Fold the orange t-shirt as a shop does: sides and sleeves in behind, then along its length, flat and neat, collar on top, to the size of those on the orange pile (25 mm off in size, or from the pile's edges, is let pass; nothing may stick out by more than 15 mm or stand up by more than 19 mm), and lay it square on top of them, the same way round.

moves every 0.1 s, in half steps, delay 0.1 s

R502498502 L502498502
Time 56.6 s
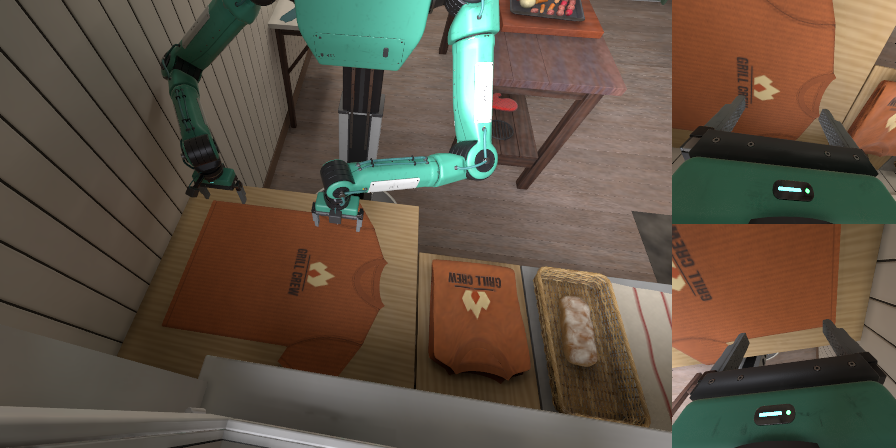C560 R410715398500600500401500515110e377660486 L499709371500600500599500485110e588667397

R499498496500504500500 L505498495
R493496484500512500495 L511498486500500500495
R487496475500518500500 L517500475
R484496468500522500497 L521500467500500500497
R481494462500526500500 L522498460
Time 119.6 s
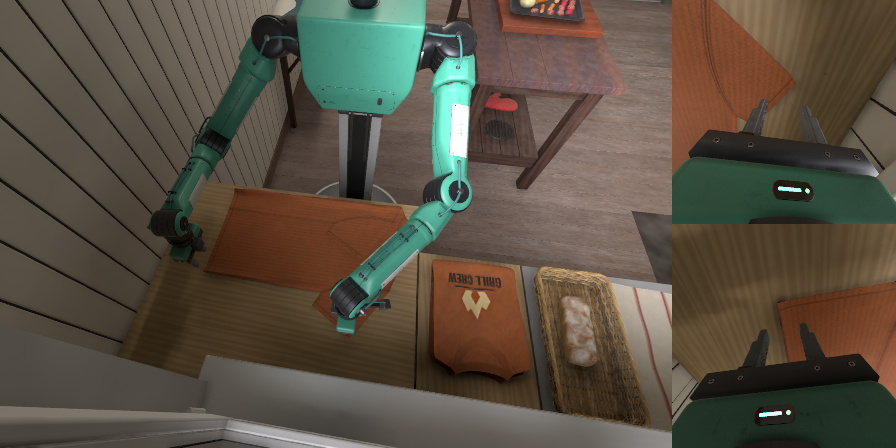C560 R387744360500600500515500599045e393707452 L505744311500600500485500401047e572678377

R502540502e503540495 L504540503e492540500
R504538503e501538494 L502538502e490538500
R502534502e501538494 L502534502e492536498
R502526502e500536492 L502526502e495534497
R502516502e500528492 L504518501e495526497
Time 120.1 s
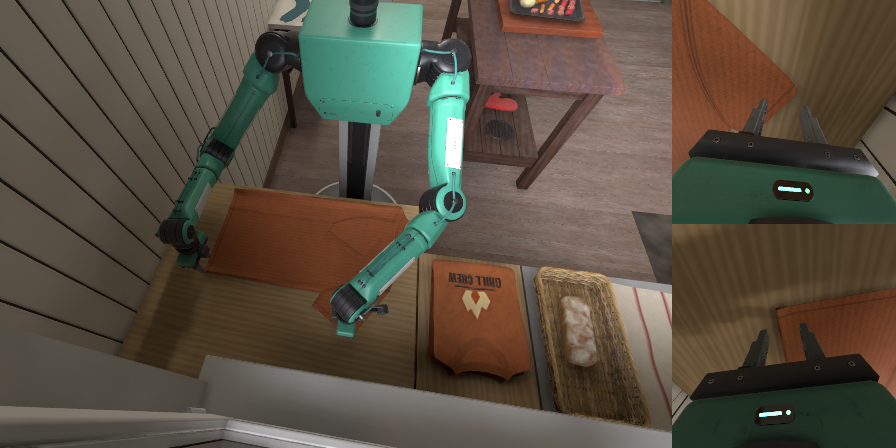C560 R387755360500600500515500599045e393719452 L505755311500600500485500401047e572690377

R502504500
hold
hold
hold
hold
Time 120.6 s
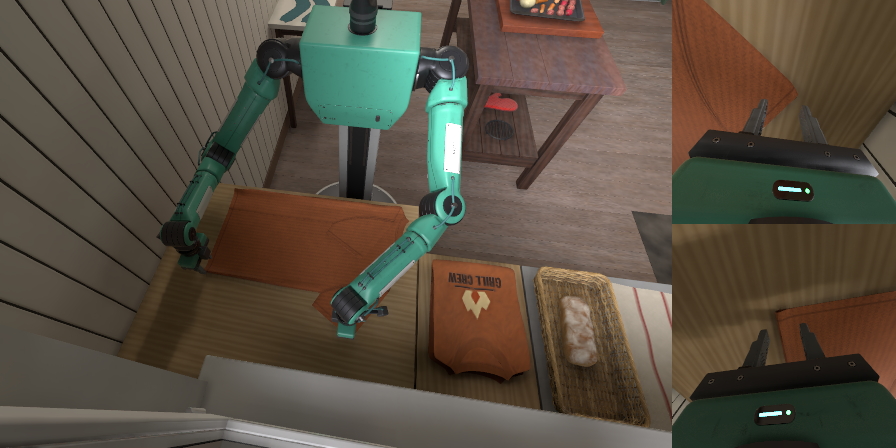C560 R387757360500600500515500599045e393722452 L505758311500600500485500401047e572693377

R504504503 L503504505500500500497
R504508503500500500497 L505506505
R502510502 L509510506
R502510502 L509512506
R503512505 L509514506
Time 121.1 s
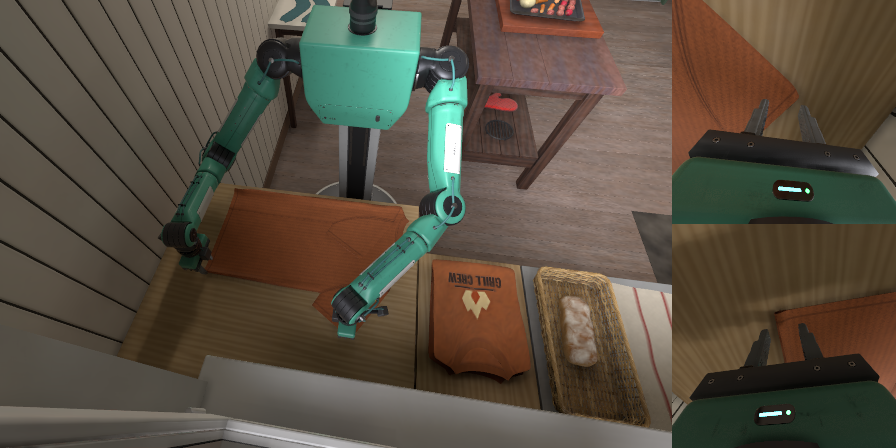C560 R387759360500600500515500599042e393723452 L506759311500600500485500401044e573694377

R503516505 L507514507
R501518504 L507516507
R502516502 L507518505500500500497
R504516503 L505518503
R504516503 L503516505
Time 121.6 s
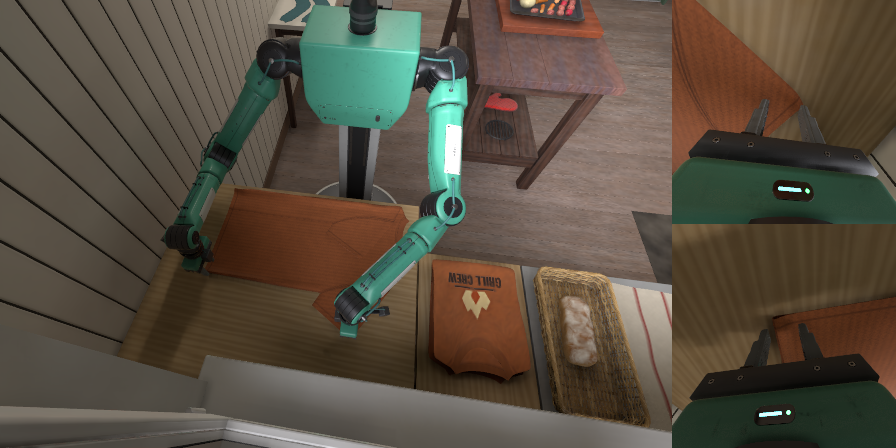C560 R387764361500600500515500599042e394724453 L508764312500600500485500401041e574697378

R503514505 L503514505
R502510502 L504514503
R502508502 L502512502
R502508502 L502508502
L502504502
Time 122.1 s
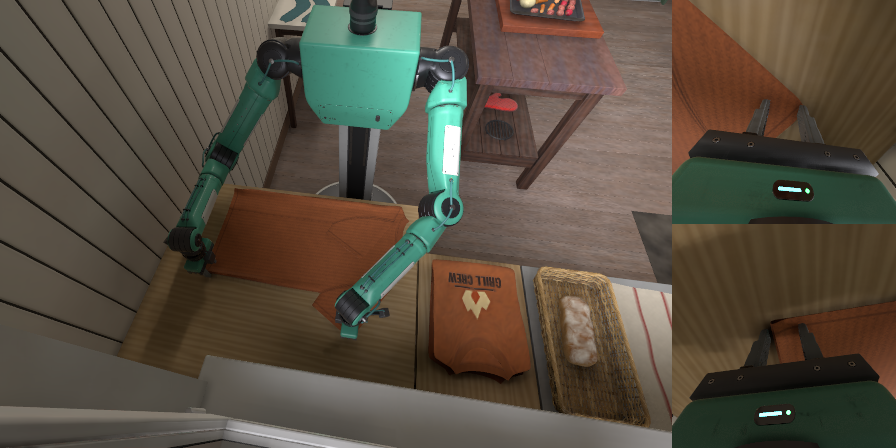C560 R387768361500600500515500599042e395725454 L508768313500600500485500401041e573698379

hold
hold
R502502502500500502496 L503504505500500500495
R503502505500500502492 L503504507500500500490
R503500507 L502504509
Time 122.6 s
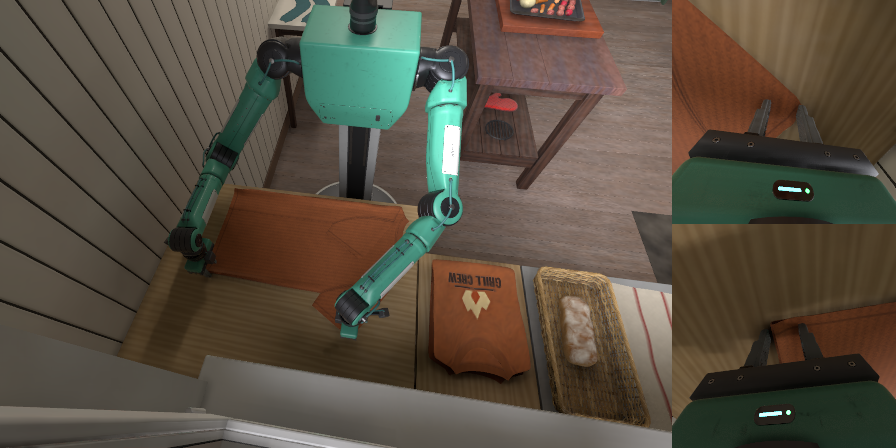C560 R387768361500600500515500599041e395725454 L508768313500600500485500401037e573698379

R503502507500500500493 L502504509500500500497
R502502509
R503502507500500500497 L505504507500500500496
R501502506 L504504509
R501502506500500500497 L504504509500500500496
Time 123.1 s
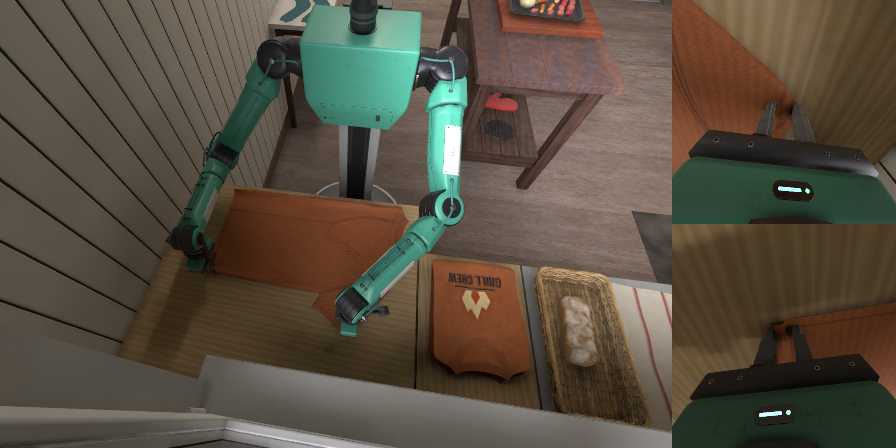C560 R387768363500600500515500599024e395725455 L508768314500600500485500401025e574698379

R502502509
R502502509500500500495 L503504507500500500496
L504504509
R503502507500500500497 L504504509502500500496
L505504507
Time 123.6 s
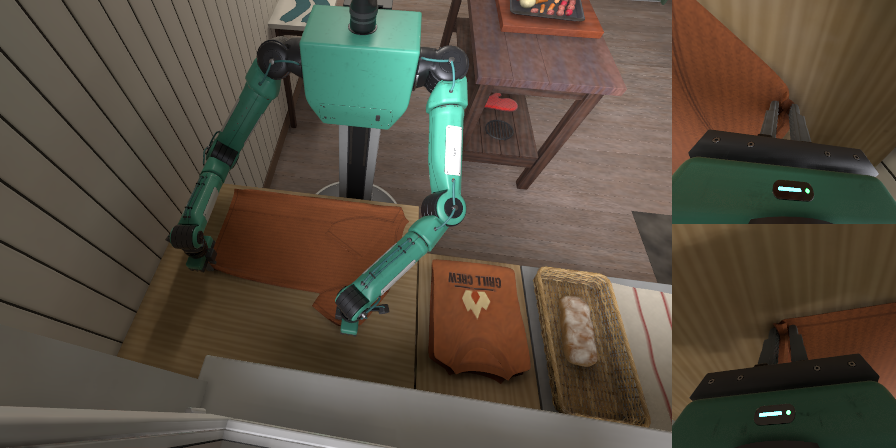C560 R388768364500600500515500599013e394726456 L508768315500600500485499401013e576699380

R503502507500500500496 L505504507500500500495
R502502509 L504504509
R502502509500500500497 L504504509500500498497
R502502509 L504504511
R502502509 L502504509502498500503
